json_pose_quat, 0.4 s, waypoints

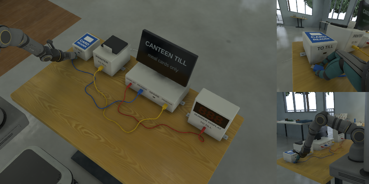R 630 82 764, 45 36 -82, 63 -78 0, 6, tips 14 25 105, 15 50 106, 5 37 56. Base. Camera -92 -829 1913, 51 32 -80, 57 -82 4
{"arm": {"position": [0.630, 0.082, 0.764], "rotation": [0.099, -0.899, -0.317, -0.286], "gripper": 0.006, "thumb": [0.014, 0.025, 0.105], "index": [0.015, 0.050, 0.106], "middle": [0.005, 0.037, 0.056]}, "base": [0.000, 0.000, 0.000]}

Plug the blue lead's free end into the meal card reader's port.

{"arm": {"position": [0.598, 0.074, 0.798], "rotation": [0.068, -0.927, -0.215, -0.300], "gripper": 0.000, "thumb": [0.014, 0.034, 0.103], "index": [0.015, 0.041, 0.103], "middle": [0.005, 0.037, 0.053]}}
